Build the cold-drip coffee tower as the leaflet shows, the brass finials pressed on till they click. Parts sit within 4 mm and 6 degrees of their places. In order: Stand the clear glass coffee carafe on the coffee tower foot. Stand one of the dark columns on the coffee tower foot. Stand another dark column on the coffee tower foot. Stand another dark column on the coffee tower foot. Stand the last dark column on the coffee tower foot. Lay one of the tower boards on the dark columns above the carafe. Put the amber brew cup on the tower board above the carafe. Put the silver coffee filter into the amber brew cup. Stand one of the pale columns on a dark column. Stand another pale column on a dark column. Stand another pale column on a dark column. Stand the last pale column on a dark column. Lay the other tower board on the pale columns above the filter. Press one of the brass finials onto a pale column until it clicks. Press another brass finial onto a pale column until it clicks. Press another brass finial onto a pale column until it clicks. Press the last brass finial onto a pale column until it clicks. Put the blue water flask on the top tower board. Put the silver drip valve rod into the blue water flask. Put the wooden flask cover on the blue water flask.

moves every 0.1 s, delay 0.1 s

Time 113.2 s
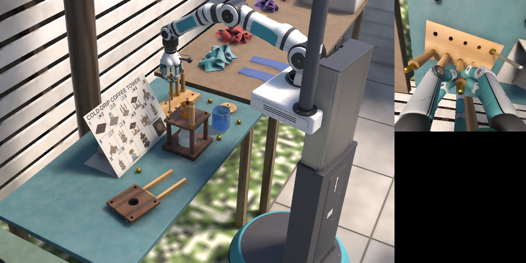C536 R468821802500600500406500467016t500484645i516495645m510513646r491513645l485495645e539710746

R517466471t500517489i477508484m485478482r514481484l523508484
R521467463t500518489i476508483m485477481r515480483
R523470460
R523474458l523507484
R523476457
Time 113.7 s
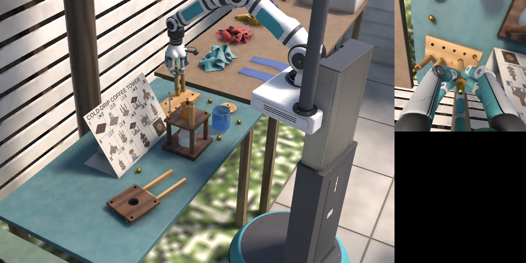C536 R476803786499600501406500467016t500484645i516494645m510513645r491513645l486495645e546683736

R524477457
R525478457
R525479457
R525480456
R525482455
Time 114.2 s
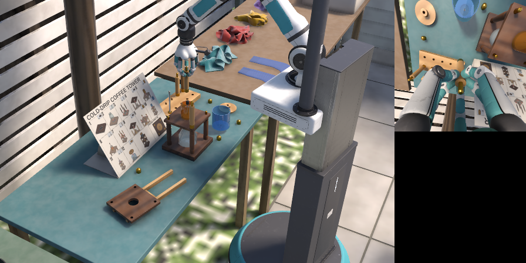C536 R489791762499600501406500467016t500484645i516494645m510513645r491513645l486495645e558663721

R525483455
R525485455
R525487455
R525491456
R523495458
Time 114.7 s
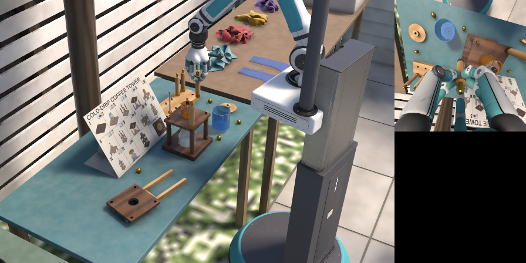C536 R502782737500600501406500467016t500484645i516494645m510513645r491513645l486495645e572651707

R519503467
R513509477
R507511488i476509483m484478481r513479484l523506485
R503509497
hold
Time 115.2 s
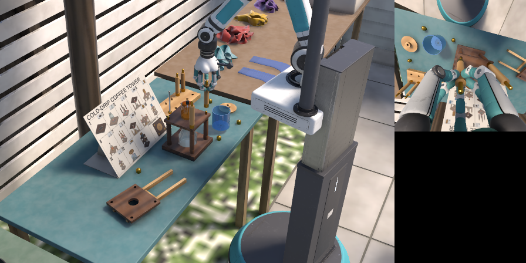C536 R510785721500600501406500467016t500484645i516494645m510513645r491513645l486495645e578648701

R501500501
R501499500
hold
hold
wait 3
R501503500
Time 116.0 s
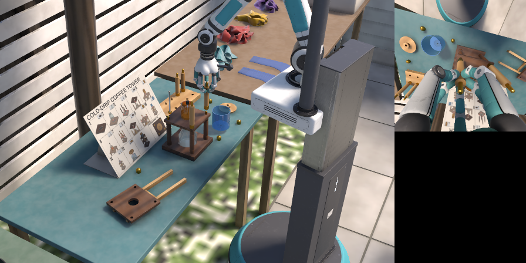C536 R510786721500600500406500467015t500484645i516495645m510513645r491513645l486495645e577648701

R501507500
R501510500
R502511500
R502511501
R501510501
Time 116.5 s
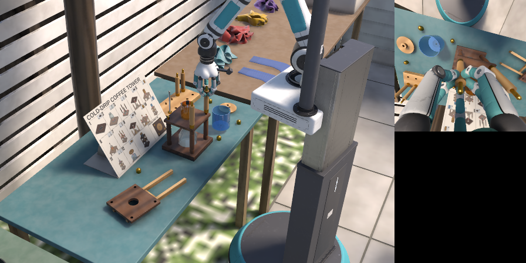C536 R510791721500600500406500467015t500484645i516495645m510513645r491513645l486495645e573650702

R501506500t500518488m485477481r514480484
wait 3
Rt500514492i482507488m488482487r511485489l518505490
Rt500505497i493503496m496493496r504495497l506502497
Rt500499500i501500500m501500500r499500500l499500500
hold
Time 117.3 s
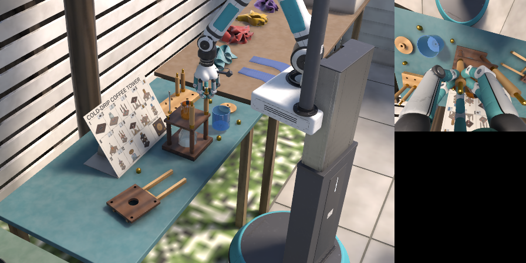C536 R510794721500600500406500467018t500483645i517494645m510514646r490514645l485495646e571651703

Rm500500499r500500499
Rt500500499i500500499m500500499r500501499l500500499
Rt500498500i502499500m501502500r499502500l498499500
Rt500497500i502499500m501502500l498499500
Rl498499500
Ri501500500m501502500r499502500l497499500
Rt500498501i502500501m501502501r498502501l497499501
Rt500498501m501502501r498503501l497500501
Rt500498501i502500501m501501501l498500501
hold
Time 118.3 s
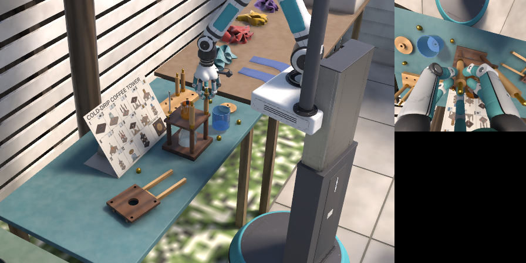C536 R510794721500600500406500467028t500478646i521493646m513518646r487518646l479493646e571651703

Rm501501500
R502498500
R502491500l499500500
R502482500t500498500i502499500m501502500r499502500l497499500
R501472500t500494500i506498500m503504500r496505500l494498500
R501467501m503504500
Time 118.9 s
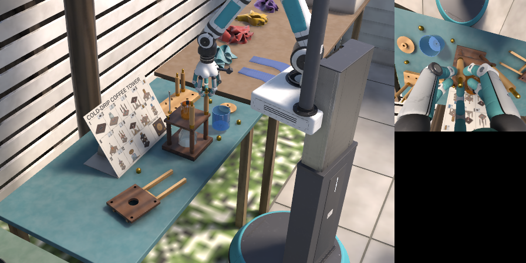C536 R510789721500600500406500467032t500476646i523493646m514520646r486520646l477493646e574650702

R499471508
R495479517
R489489530
R484497542
R482503548
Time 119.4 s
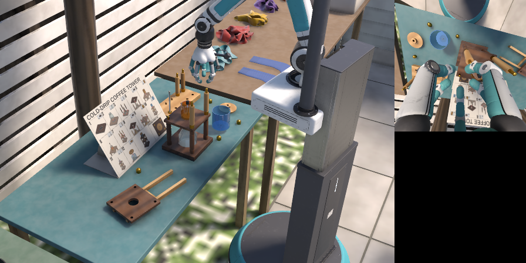C536 R507777730500600500406500467042t500471646i527491646m517523646r483524646l472491646e580647702

R482507549
R483509549
R483511548
R483513547
R483514547
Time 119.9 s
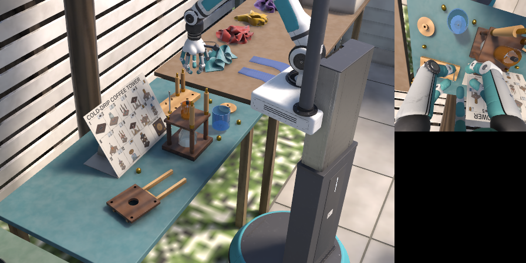C536 R496782758500600499406500467042t500471646i527491646m517523646r483524646l472491646e567656716

R482514547
R483515547
R483517546
R483518546
R483520546
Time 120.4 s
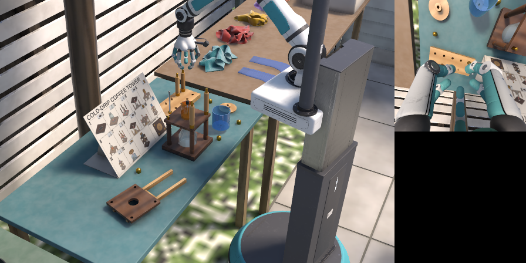C536 R486791784501600499406500467042t500471646i527491646m517523646r483524646l472491646e555671731

R484521545
R485523543
R485525540
R488527534
R491529525
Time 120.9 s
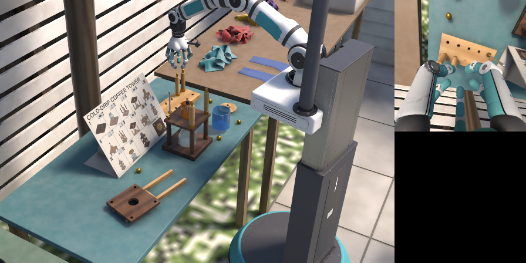C536 R477805808501600499406500467042t500471646i527491646m517523646r483524646l472491646e546695746

R495531513
R499533504
R501532500
R501528499
R501519500
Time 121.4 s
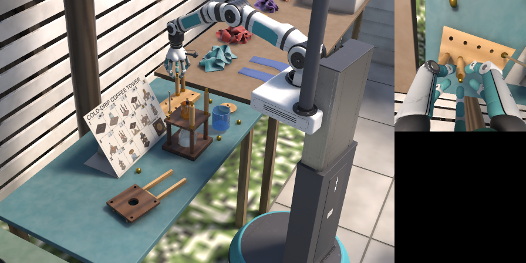C536 R475823813500600500406500467042t500471646i527491646m517523646r483524646l472491646e543714751

R501512500
hold
hold
hold
Rt500503500i497501500m498498500r502498500l503501500
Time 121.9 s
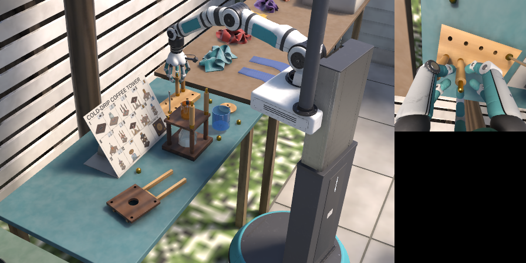C536 R474827813500600500406500467042t500471646i527491646m517523646r483524646l472491646e542718752

Rt500506500i494502500m496495500r504495500l506502500
Rt500509500i491503500m495492500r505493500l509503500
Rt500510500i490503500m494491500r506491500l510503500
Rt500511500i489503500m493491500r507491500l511504500
Rt500503499i495501498m497496498r502496498l505501498
Rt500509494i486504491m491488491r508489492l513504491
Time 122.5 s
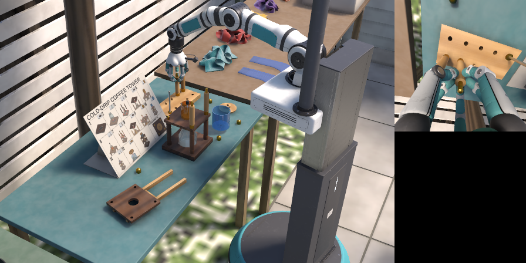C536 R474827813500600500406500467019t500483647i517495647m511515647r489515647l483495647e542718752

Rt500516488i477508483m486480482r514481483l523507483
Rt500513492i482506488m489484488r511485489l518506488
hold
Rr510486490
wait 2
R502491499
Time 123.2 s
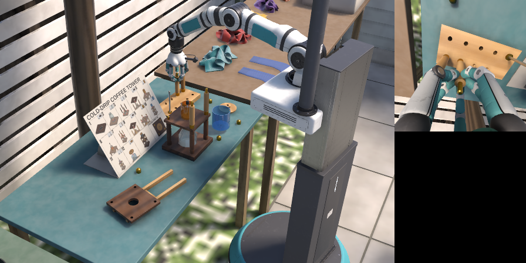C536 R474827813500600500406500467016t500484645i515495645m510513645r490513645l485495645e542718752

R502481499
R501467497
R501458492t500513492i482507488m488484488r511485489l519506488
R500456481t500515491i479508486m487482486r512483487l521507486
R500459469t500517489i477509483m485479483r514481484l524507483
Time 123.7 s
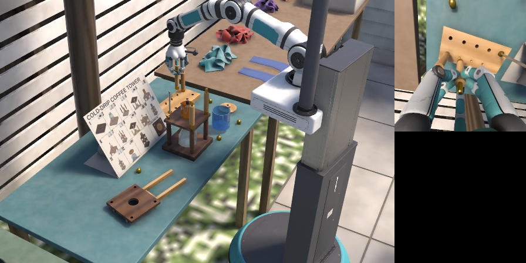C536 R474815811500600500406500467016t500484645i515495645m510513645r490513645l485495645e543707750

R500464460t500518489i476509482m485478482r515480483l525508482
R500469456
R499473454
R499476453
R499478452
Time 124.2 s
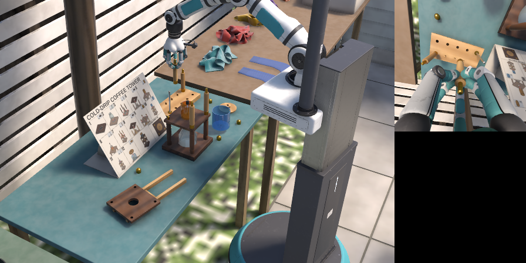C536 R473796790500600501406500467016t500485645i515495645m510513645r491513645l485495645e546684737

R499480451
R500482450
R500484450
R499485449
R499486449
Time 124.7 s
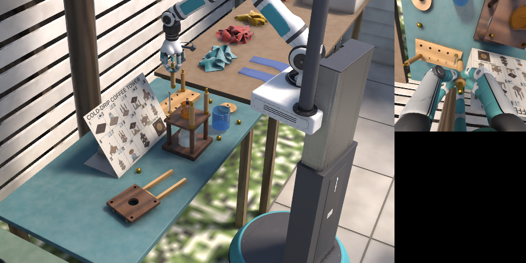C536 R472786762500600501406500467016t500485645i515495645m510513645r491513645l485495645e550670722

R499488449
R500490449
R500492448
R499494448
R499497450
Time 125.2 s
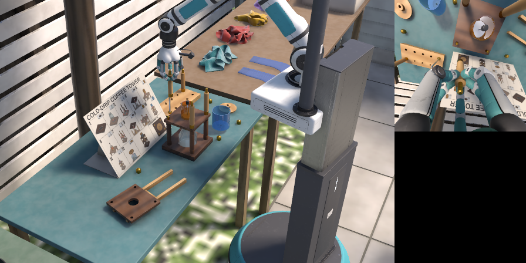C536 R471781733500600501406500467016t500485645i515495645m510513645r491513645l485495645e553663709

R499501455
R500508465r514480484l525507483
R501512475
R501511487
R501508497
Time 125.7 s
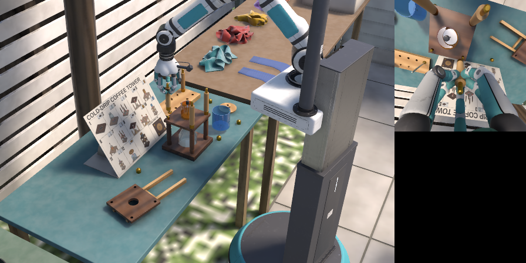C536 R469784711500600501406500467016t500485645i515495645m510513645r491513645l485495645e552662700

R502504501
hold
R502499500
hold
hold
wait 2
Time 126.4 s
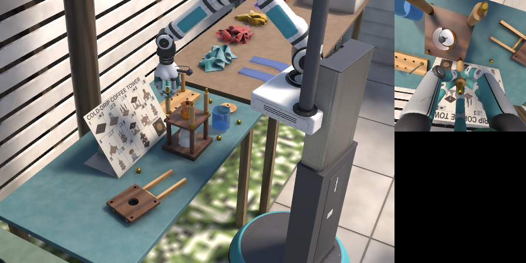C536 R469786710500600500406500467016t500485645i515495645m510513645r491513645l485495645e551663700

hold
R501503499
R501508498
R501510499
R502510500
R502510500
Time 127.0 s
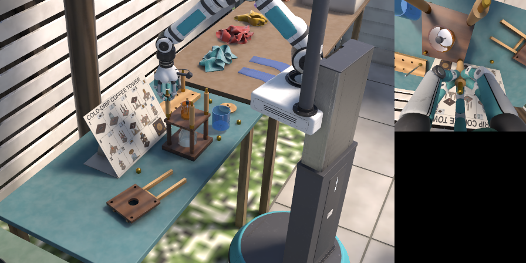C536 R469790710500600500406500467016t500485645i515495645m510513645r491513645l485495645e549664700

R502510500
R501506500
hold
hold
R501499500
hold
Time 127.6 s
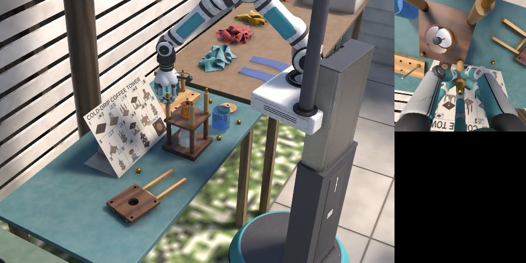C536 R469794710500600500406500467016t500485645i515495645m510513645r491513645l485495645e547666700

hold
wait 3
Rt500518488i476510482m484478481r513480484l524506483
hold
hold
hold
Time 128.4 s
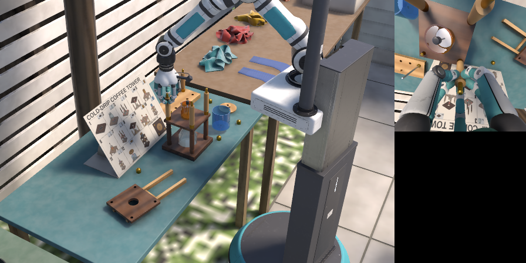C536 R469794710500600500406500467016t500485645i515495645m509513645r490513645l485495645e547666700

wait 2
Rt500515491i480508487m487481486r511483488l520505488
Rt500506497i492503496m495492495r504493496l508502496
Rt500499500i501500500m500500501r500501500l499500500
Rm500501500
Rt500500499m500500499r500500499
Rt500500499i500500499m500500499r500500499l500500499
Rt500498500i502499500m501502500r499502500l498499500
Rt500497500i503499500m502502500r498502500l497499500
Rl498499500
Rt500499500r499500500
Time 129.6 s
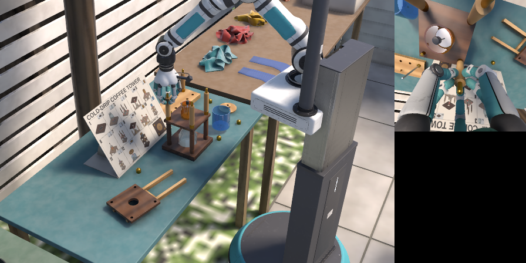C536 R469794710500600500406500467024t500480645i519494646m512516646r488516645l481494645e547666700

Rt500499500i502500500m501502500r500501500l499500500
Rt500498501i502499501r499502501l498500501
Rm501502501
Rt500498501i502499501l498499501
hold
R502498500
R502491500
R502483501t500498500i502500500m501501500r499502501l498500500
R502474501t500494500i505499500m503504500r497505501l495498500
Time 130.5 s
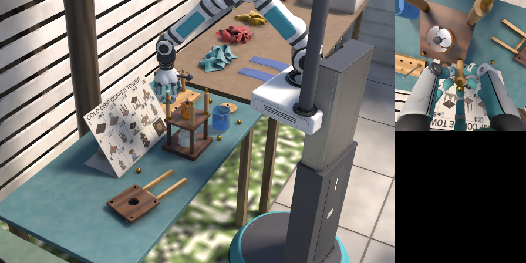C536 R469791710500600500406500467030t500477646i522493647m513519647r487518646l478493646e548665700

R502468501i505498500r497505500l495498500
R502470507m503503500
R503478517i502499500
R505488533m501501500l499500500
R506495546
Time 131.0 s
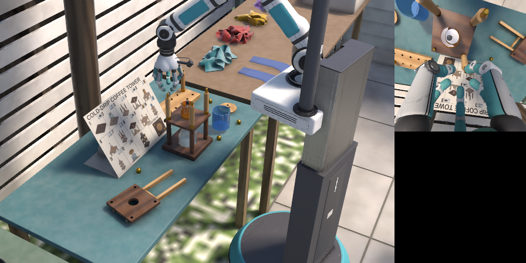C536 R470778715500600500406500467041t500471646i527491647m517523647r484523646l473491646e555660701

R507501552
R507504553
R506506553
R506509552
R507510552
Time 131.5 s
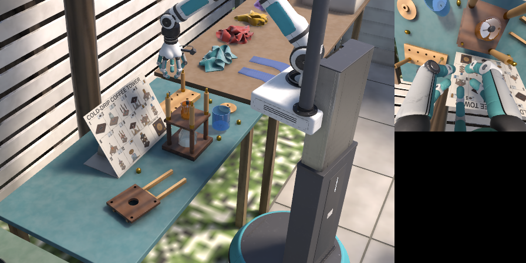C536 R473780744500600500406500467041t500471646i528491647m517523647r483523646l473491646e554663712

R507511552
R507512552
R507513552
R507514552
R507515551
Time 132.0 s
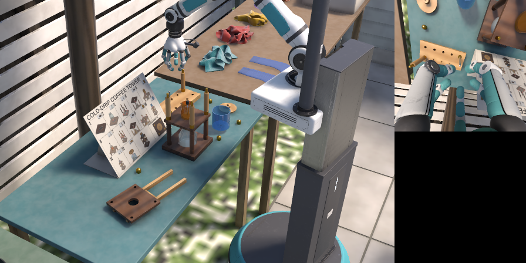C536 R476787773500600500406500467042t500471646i528491647m517523647r483523646l473491646e551671726

R506516551
R506516551
R506517550
R506519549
R507522548
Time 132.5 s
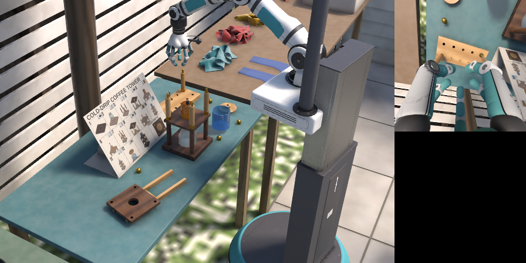C536 R479797802500600500406500467042t500471646i528491647m517523647r483523646l473491646e548686741

R506524546
R505525539
R505526530
R503529517
R502532505
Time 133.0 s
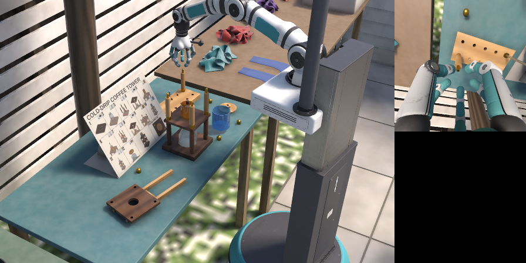C536 R481811823500600500406500467042t500471646i528491647m517523647r483523646l473491646e547709754

R501532500
R500529499
R500521499
R501513499
hold
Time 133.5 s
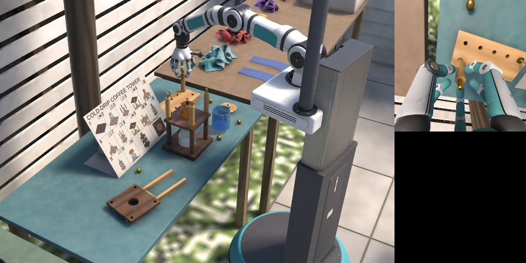C536 R481827824500600500406500467042t500471646i528491647m517523647r483523646l473491646e546721756

hold
R501499500
hold
hold
R502499499i499501500m499499500r500499500l501500500
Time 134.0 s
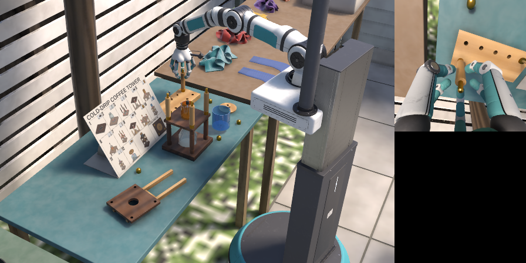C536 R481828824500600500406500467042t500471646i528491647m517523647r483523646l473491646e546723756

Rt500504500i495502500m497496500r502497500l504501500
Rt500507500i492503500m495493500r504494500l507503500
Rt500510500i490503500m493491500r506492500l510503500
Rt500511500i489503500m493491500r507491500l511504500
Rt500510500i494502500m496495499r506491500
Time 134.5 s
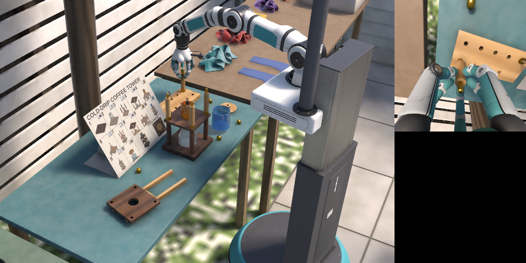C536 R481828824500600500406500467025t500480646i519494647m512516647r488517647l480494647e546722756

Rt500502500i494502499m498497499r503496500
Rt500503497i493502496m495493496r503495496l506502496
Rt500511493i483505489m488484489r510486489l516505489
Rt500518489i475508482m484478482r515480483l524508483
Rt500520488i472510480m482476479r516478481l528509480
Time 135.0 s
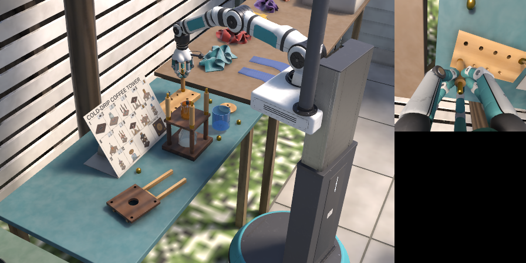C536 R481828824500600500406500467016t500484646i515495647m509513647r491513646l484495646e546722756

Rt500520488i473510480m482476479r516477481
Rl528508480
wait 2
R501491500
R501482499
R502473497
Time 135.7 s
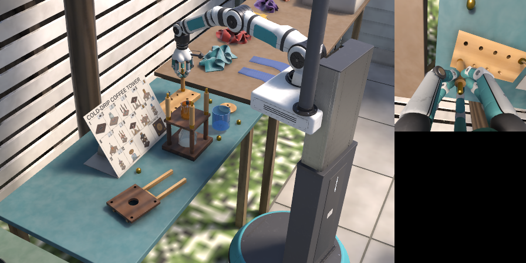C536 R481827824500600500406500467015t500484646i515495646m509513647r491513646l485495646e546722756

R502468493
R502465482
R503465470
R503467461
R503470456
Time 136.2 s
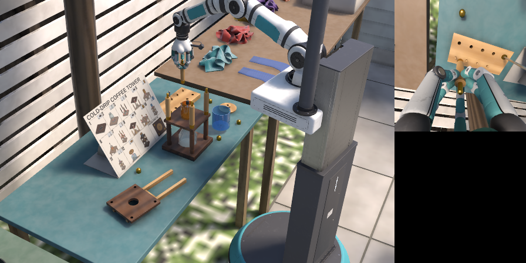C536 R481810816500600501406500467015t500484646i515495646m509513647r491513646l485495646e547702751

R504473455
R504475454
R504477453
R503478453
R503479453
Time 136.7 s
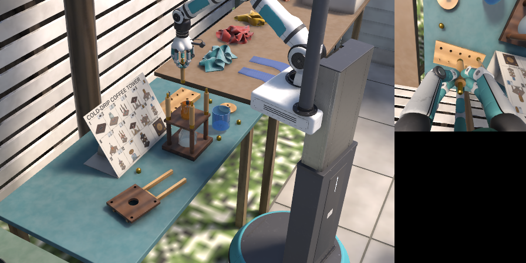C536 R483796791500600501406500467015t500484646i515495646m509513647r491513646l485495646e551678737

R503480452
R504481451
R504483451
R504485451
R504487451
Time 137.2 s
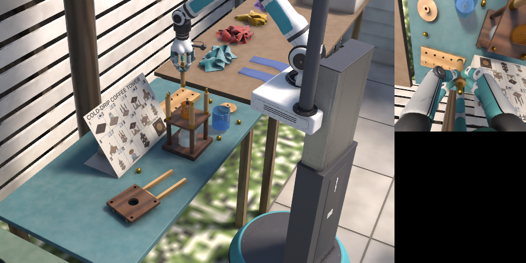C536 R484786764500600501406500467015t500484646i515495646m509513647r491513646l485495646e557664722

R504491453
R503495456
R503503466t500520487r517477480l528507480
R502509477
R502511488
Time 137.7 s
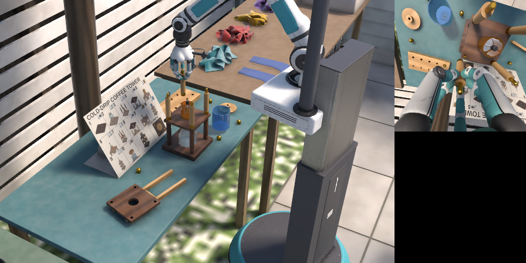C536 R485783739500600501406500467015t500484646i515495646m509513647r491513646l485495646e561658710

R502508496
R502504500
hold
hold
hold
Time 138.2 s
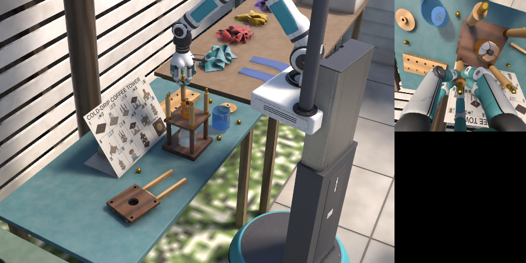C536 R485787736500600500406500467015t500484646i515495646m509513647r491513646l485495646e559659710

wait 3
R501502499
R501506498
R501509499
R501511500
R502511500
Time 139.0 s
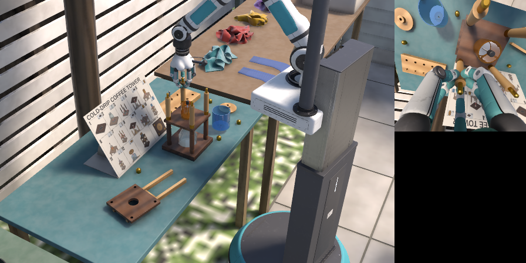C536 R484790736500600500406500467015t500484646i515495646m509513647r491513646l485495646e557660710

R502510500
R502506500
hold
hold
Rt500510494i485505491m490487491r509488491l515503491
Rt500499500i499500500m500499500r500499500l501500500
